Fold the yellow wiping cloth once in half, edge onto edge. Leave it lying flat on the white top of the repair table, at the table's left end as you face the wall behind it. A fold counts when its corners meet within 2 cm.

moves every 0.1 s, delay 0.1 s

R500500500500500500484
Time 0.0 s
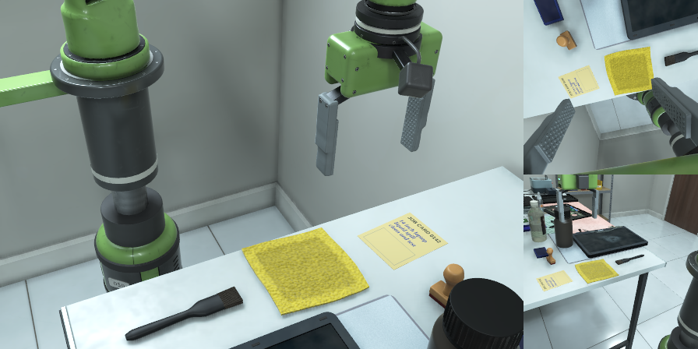C537 R532594382500600500409500458104

R499508502
R497520506500500501469
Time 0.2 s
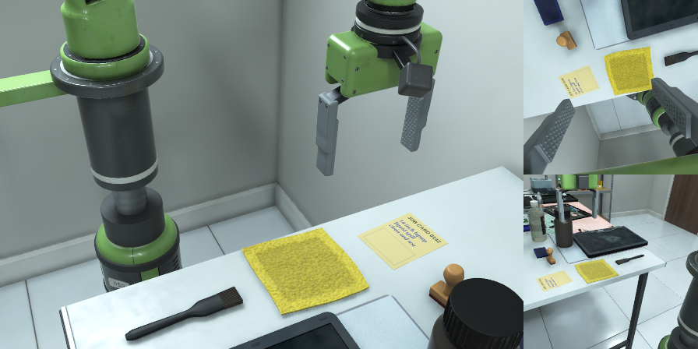C537 R532595382500600500409500458104

R496534511499500502500
R495544513499500502462
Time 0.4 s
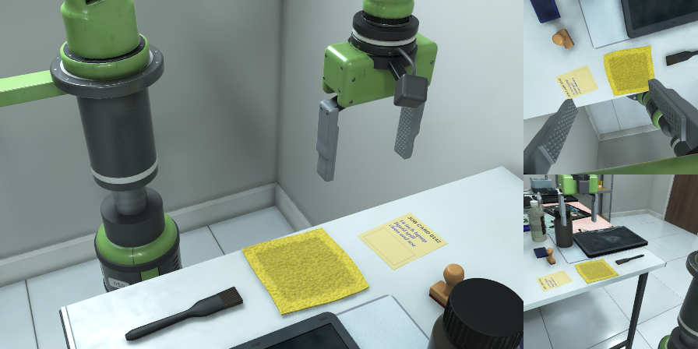C537 R531601384499600500409499458082

R495550513499500502500
R494553512499500502474
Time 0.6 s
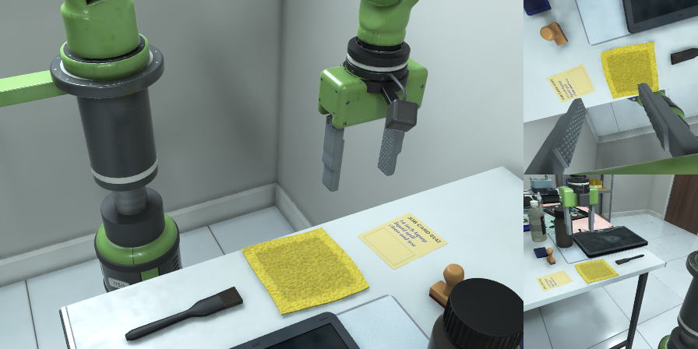C537 R530611386497600499409497458057

R496553511499500502500
R496552509499500502500
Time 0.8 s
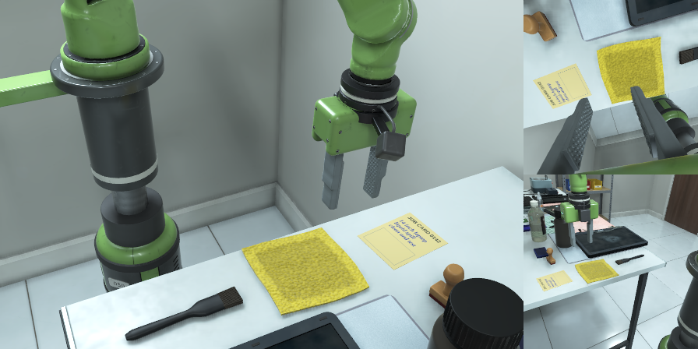C537 R529621389496600498409495458042

R497546507499500502500
R497536505
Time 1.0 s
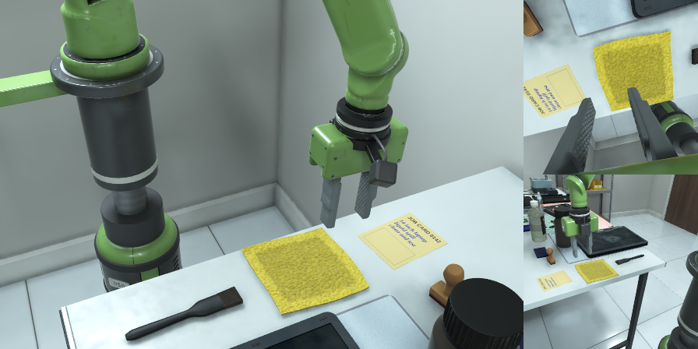C537 R528631390494600498409494458042

R499521502
R499509501
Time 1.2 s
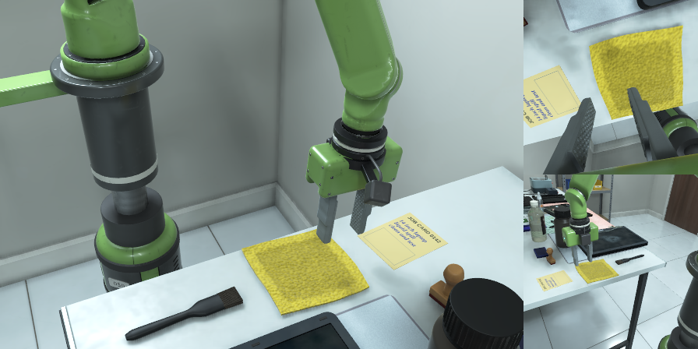C537 R528636391494600497409493458042

hold
R500500500
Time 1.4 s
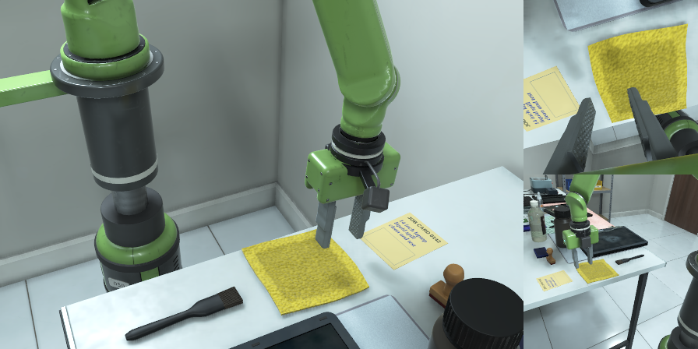C537 R528637391494600497409494458042

hold
R501502500501500499500
R501511501503500494500
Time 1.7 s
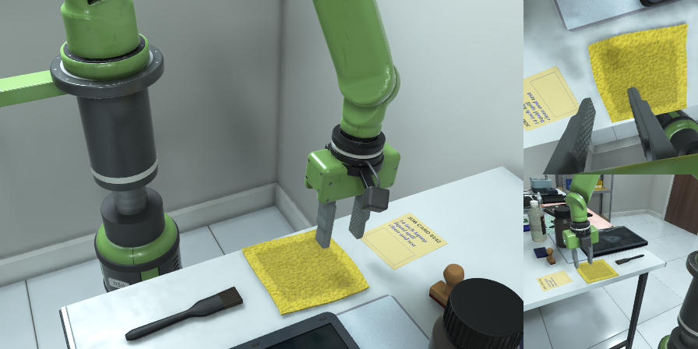C537 R528637391494600497409494458042

R501520501505501490500
R500521500504501492500
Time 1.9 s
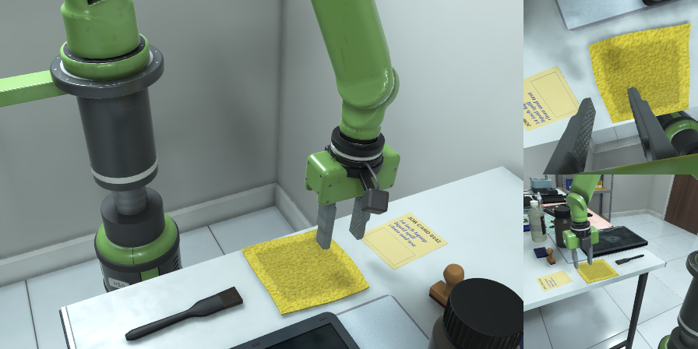C537 R528639391499600500409499458042

R500516499
R500510499500500499500
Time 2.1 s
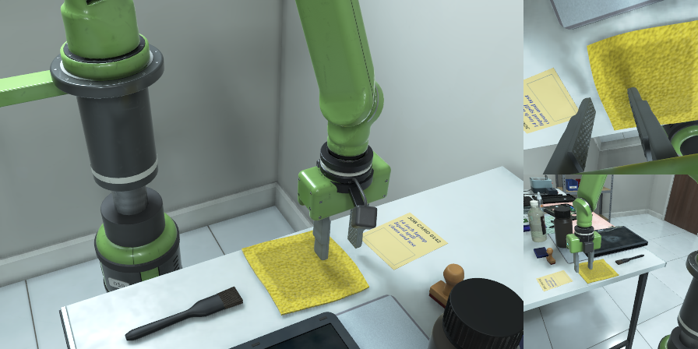C537 R528643391504600502409504459042

R500506499
R501503496
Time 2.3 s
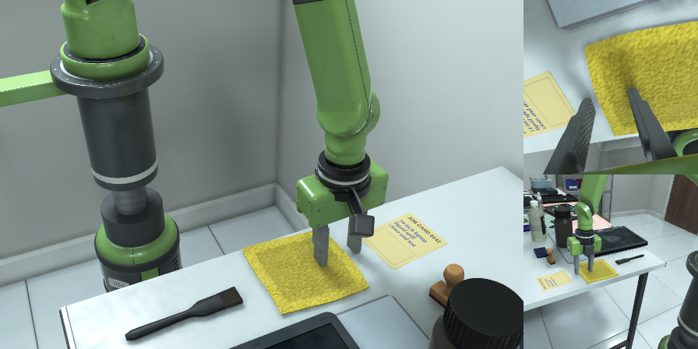C537 R528645391504600502409505459042

R502502494499500501500
R501502493498500505500
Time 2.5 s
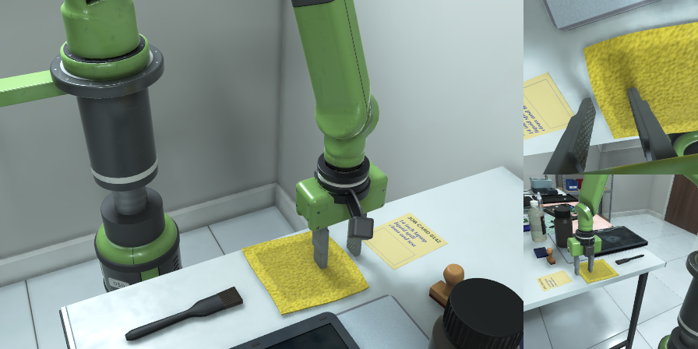C537 R528645390504600502409505459042

R500503495496499508493
R499503497496500508500
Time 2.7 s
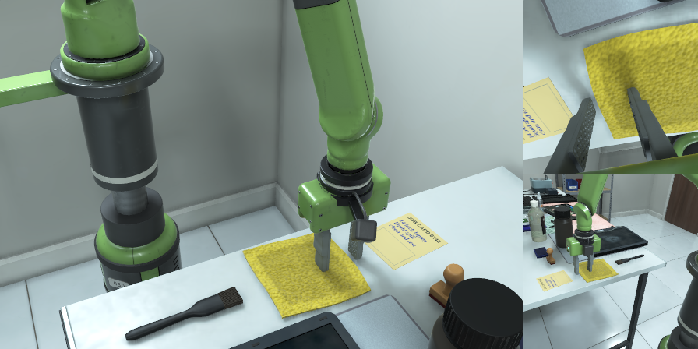C537 R528646389500600500409500459042

R499503498497500506485
R499503498
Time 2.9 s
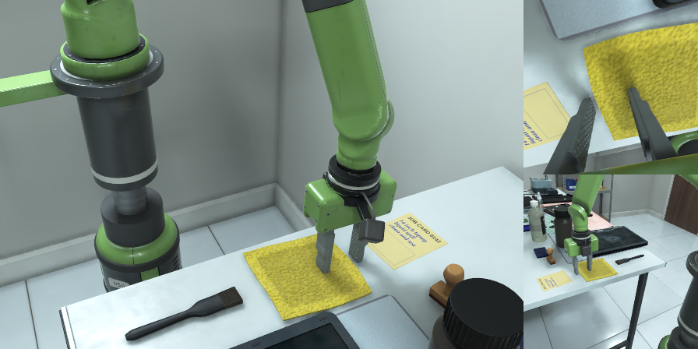C537 R528646388495600498409494459035

R499502499499500501490
R499502500500500500500
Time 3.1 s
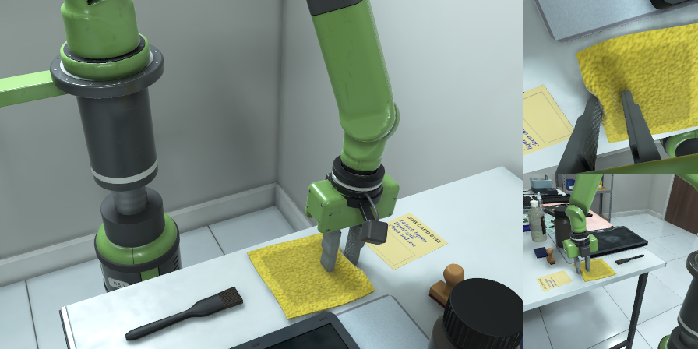C537 R528647388493600497409493459025

R499502500500500500492
R499502500
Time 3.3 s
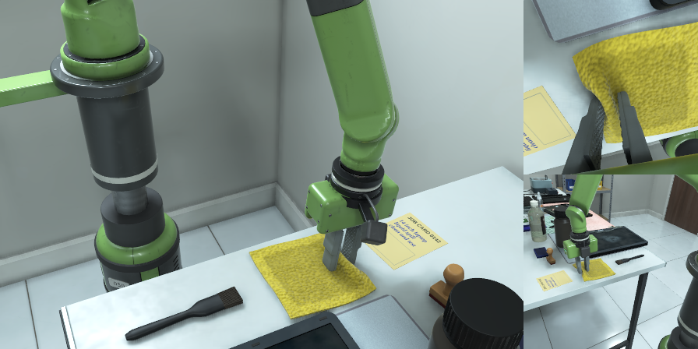C537 R528647388493600497409492459017

R498502499500500500494
R498502499500500500494
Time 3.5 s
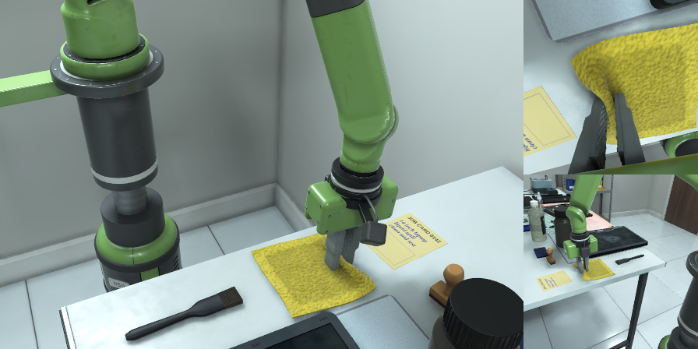C537 R528647388493600497409492459010

R499502500500500500495
R499502500
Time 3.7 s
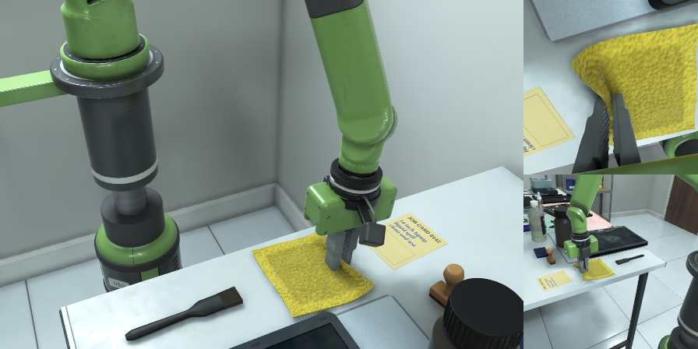C537 R527647388493600497409492459005

R499501501501500499500
R499496501504500493500
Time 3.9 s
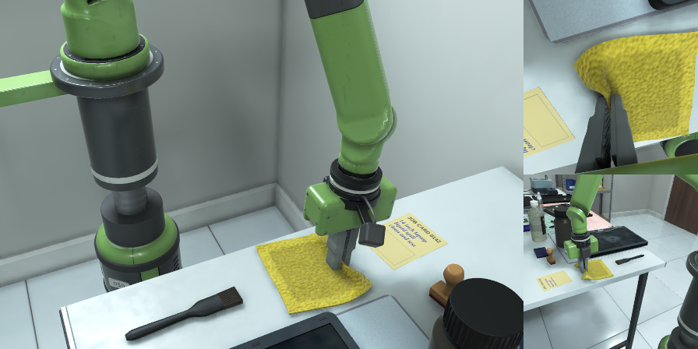C537 R527648388493600497409492459004

R499490501506500488500
R499485499507500484500
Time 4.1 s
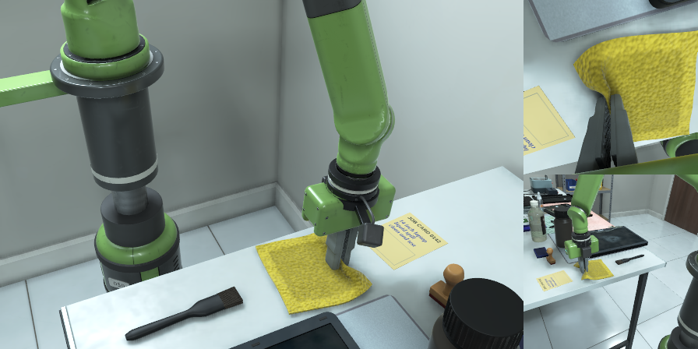C537 R527647388499600500409499459004

R498483499507500484490
R496485497508500483500
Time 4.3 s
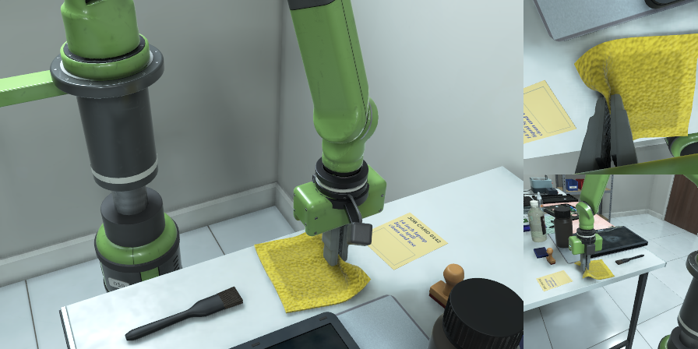C537 R527644388509599505409510459004

R495487497508500483500
R494490497508500483500
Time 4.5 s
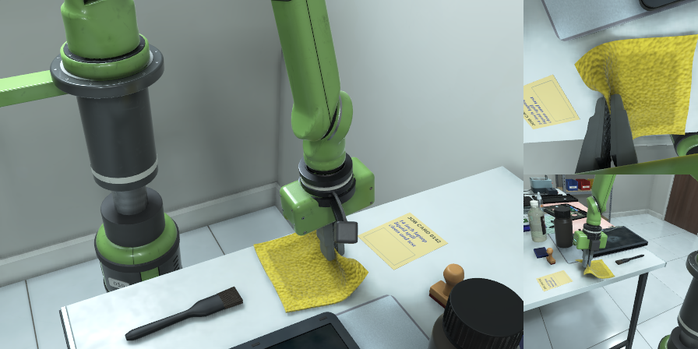C537 R526641387520597510411522460004

R493492496508500482500
R491495495508500481500
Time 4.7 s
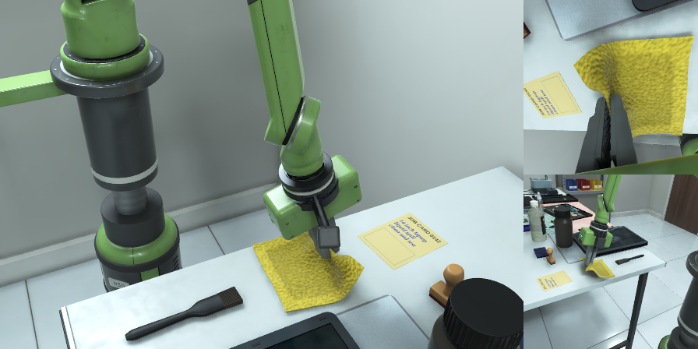C537 R524639387531594515414534462004

R490497494507500482500
R490499494506499483500
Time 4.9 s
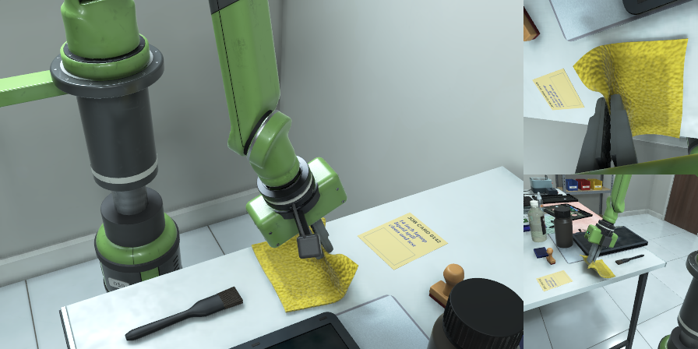C537 R522638386543588520419547464004

R490501495506499485500
R492501496505500488500
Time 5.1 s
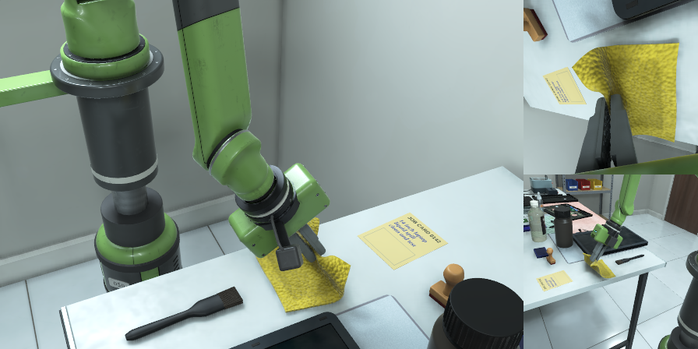C537 R520638385552582523425557466004

hold
R499500500501500498500
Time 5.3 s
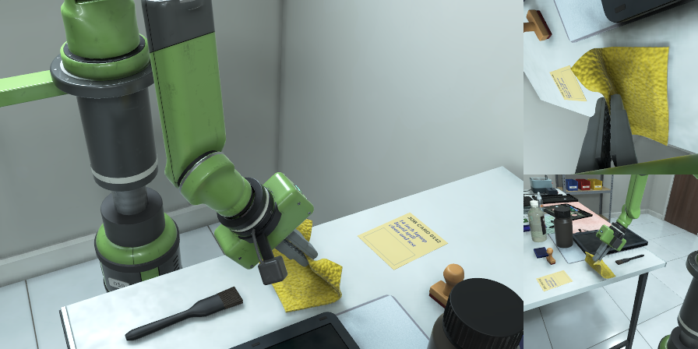C537 R519638384558577526429563468004

hold
hold
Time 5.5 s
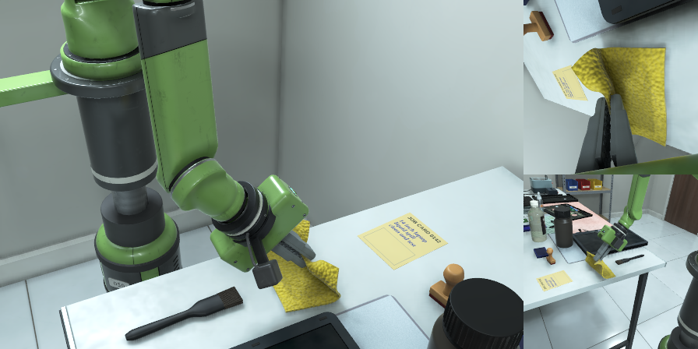C537 R519638384558577526430564468004

hold
R496501499501500498500
R491502499501500497500
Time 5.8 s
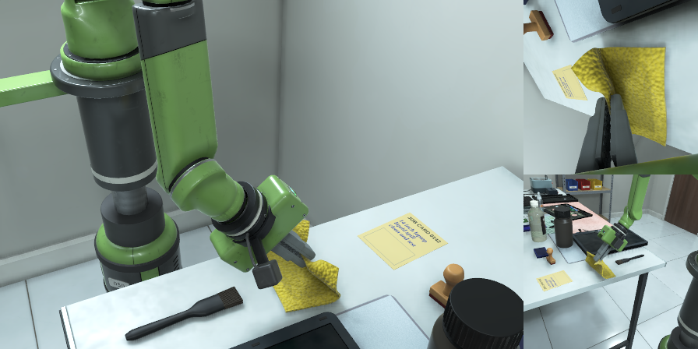C537 R518638384559577527430564469004

R485503498502500495500
R482505498503501494500
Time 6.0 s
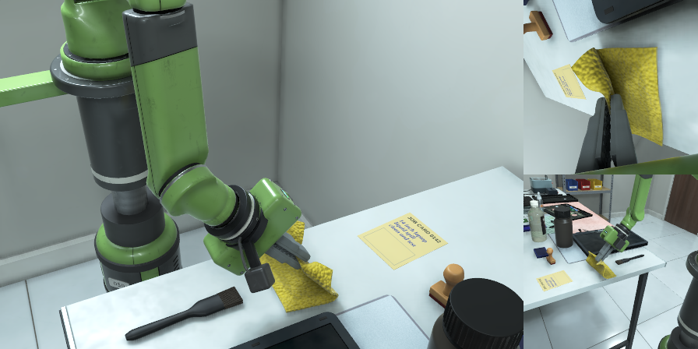C537 R516639383561574527432567469004

R480507497503501494500
R481507497503501494500
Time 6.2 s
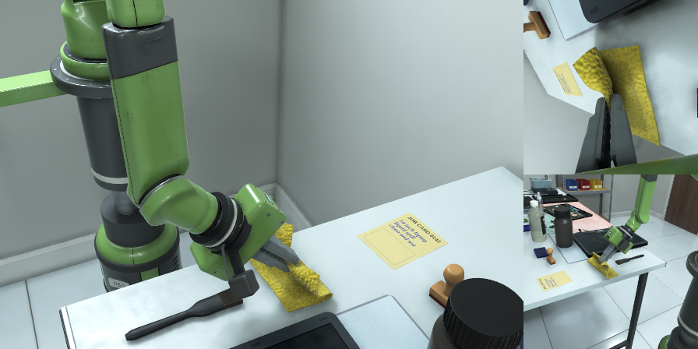C537 R512640383564571528435570472004

R485506498502501495500
R490505499501501496520
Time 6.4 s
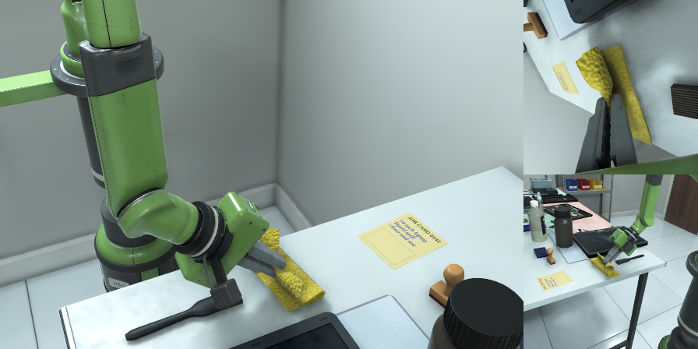C537 R508641382567568529437573473004

R496499500
R501494501
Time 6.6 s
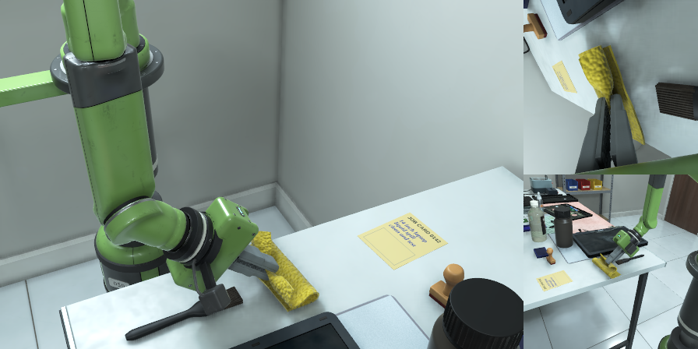C537 R507642382568567529439574473007

hold
R502497500
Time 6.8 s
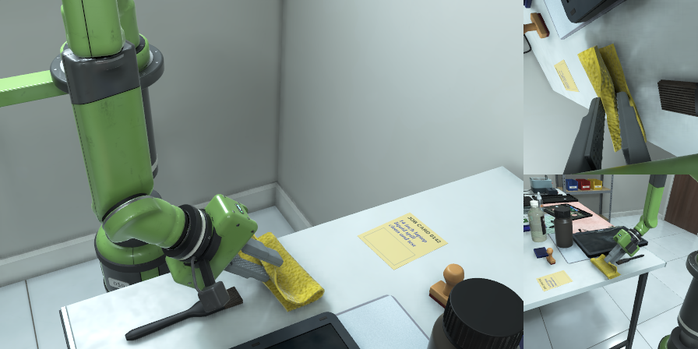C537 R508640382568567529438574473024

hold
hold
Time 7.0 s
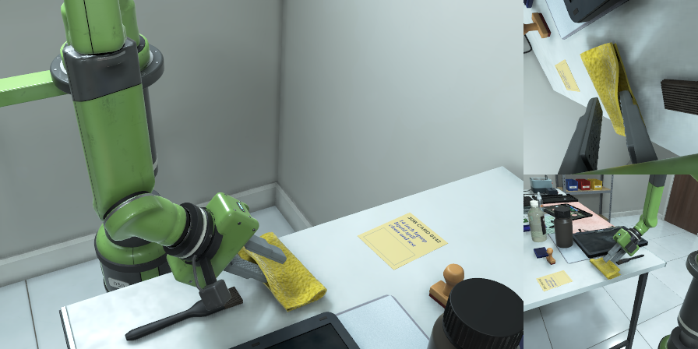C537 R508640382568567529438574473024

hold
R500500500501500500500
hold
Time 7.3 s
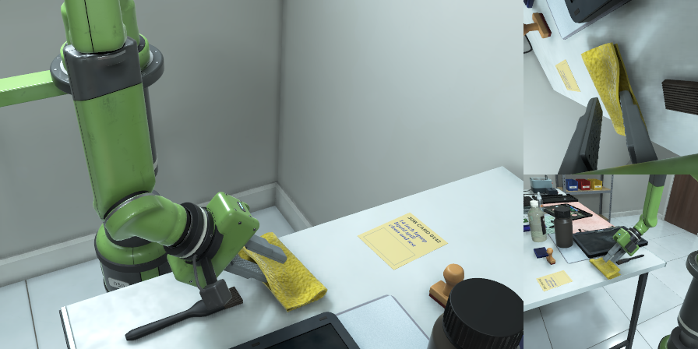C537 R508640382568567529438574474024

hold
R490494497498500503503
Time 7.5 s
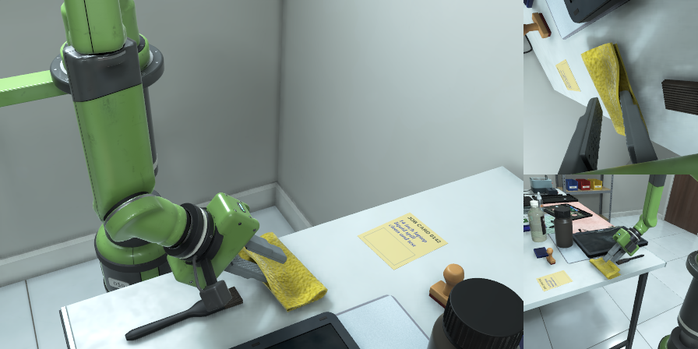C537 R508640382568567529438574474024

R482487493497500506512
R482483493496500508500
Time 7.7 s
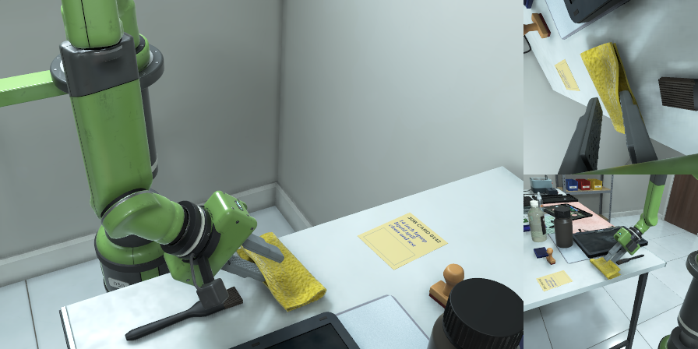C537 R504637381566570528436572472027

R489483497496501510532
R492480501495501513500
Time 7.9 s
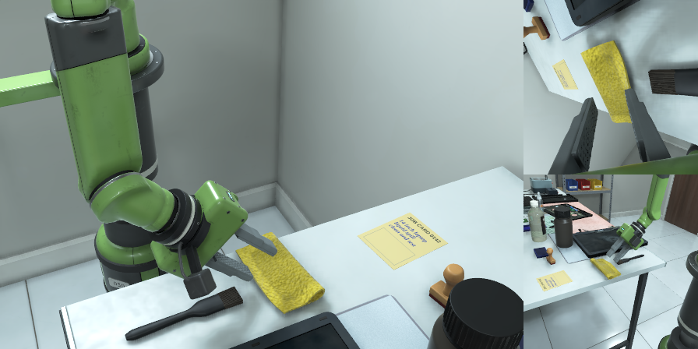C537 R502634380561575526431567471043

R492475504494501515538
R493473508494501516500
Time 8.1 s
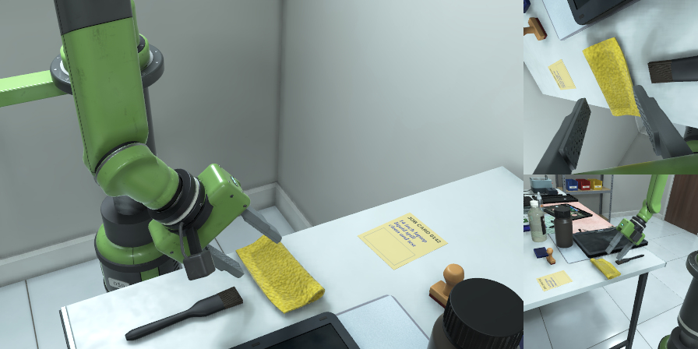C537 R500630381554581522425558469070

R496474512494501516534
R498476516494501517500
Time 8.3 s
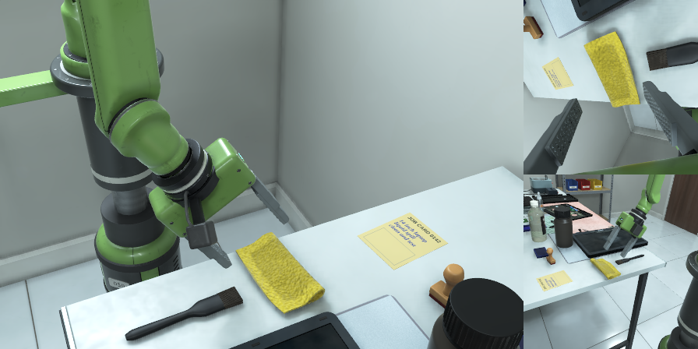C537 R499624383545588518419548467088

R500478517494501517500
R501484516495501514500
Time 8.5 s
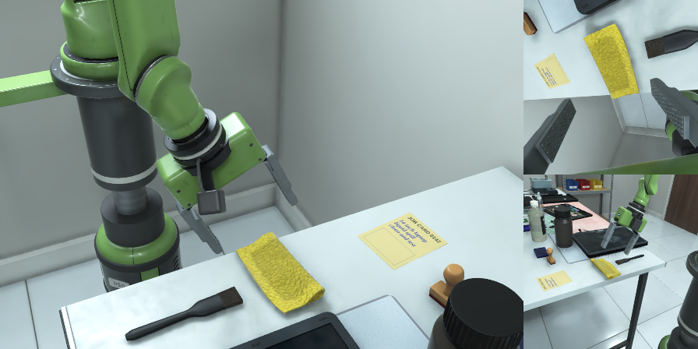C537 R499620386534593514414537466104

R502490512496501510500
R501495507498500505500
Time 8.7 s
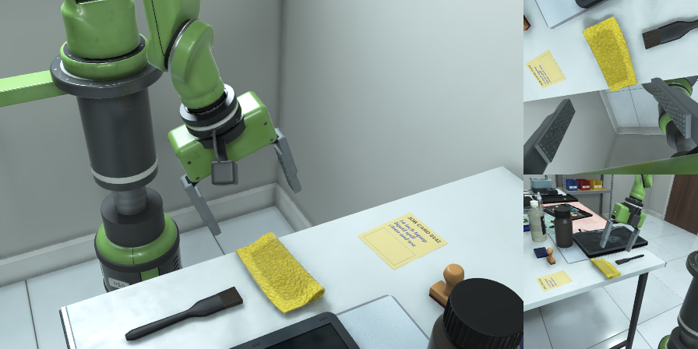C537 R500617389527596510411529465104

hold
hold
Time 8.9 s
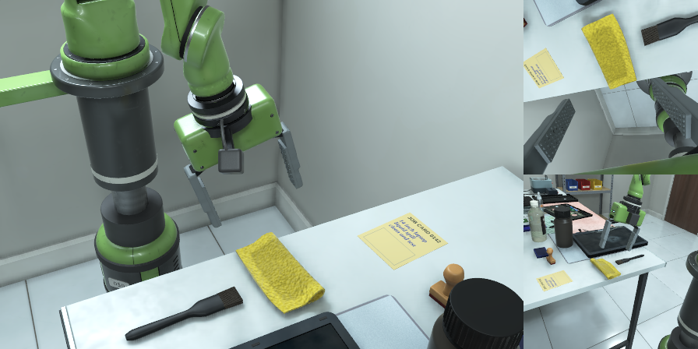C537 R500617390525596510411527465104

hold
hold
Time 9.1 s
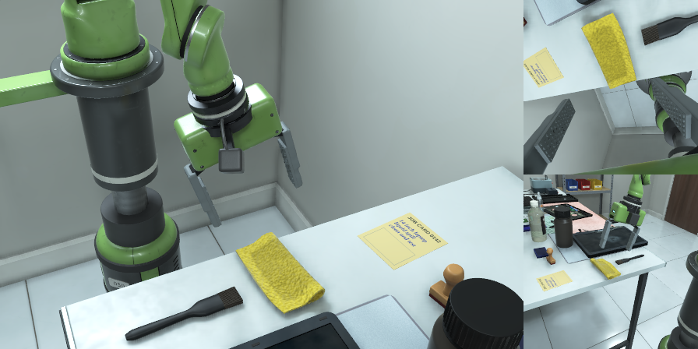C537 R500617390526596510411527465104

hold
hold
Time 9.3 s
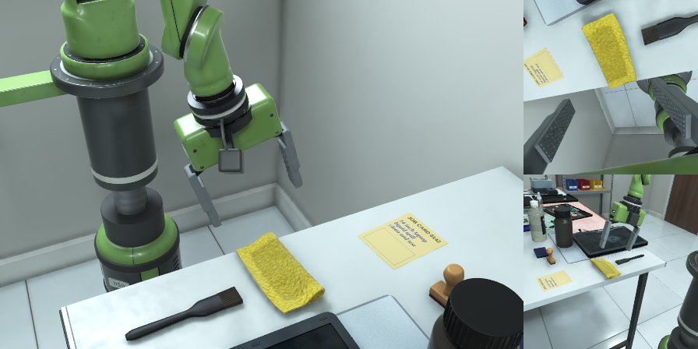C537 R500617390526596510411528465104

hold
hold
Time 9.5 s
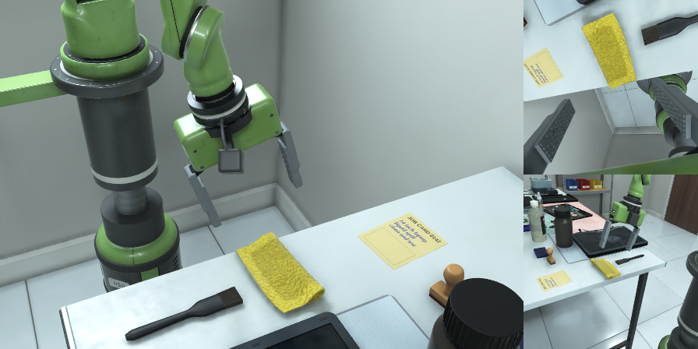C537 R500617390526596510411528465104

hold
hold
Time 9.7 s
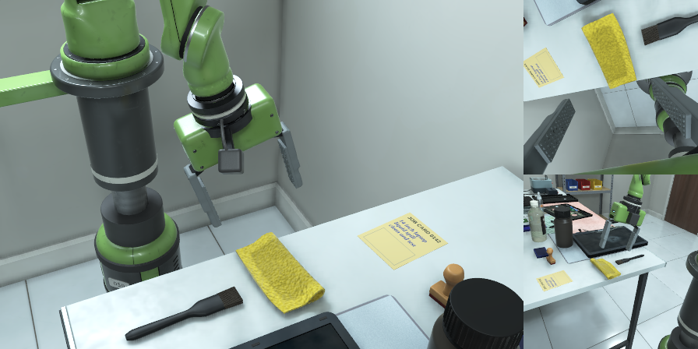C537 R500617390526596510411528465104

done
